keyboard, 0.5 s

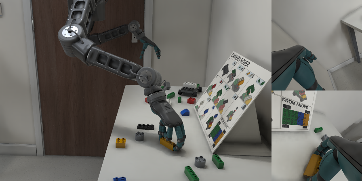R 119 433 854, -2 100 1, 59 2 -81, 61, tips 15 5 125, 24 82 126, 6 82 126, -10 40 66. L 96 329 1856, 1 100 0, -100 1 -6, 96, tips 15 12 123, 21 -106 124, 4 -106 125, -13 -107 122. Base. Camera 449, 0 29 96, 100 -1 0

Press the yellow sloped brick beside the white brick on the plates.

R> d3 r34 w11 q5 x16 thumb 0 1 0 index 0 -2 0 middle 0 -2 -1 ring 0 1 -3
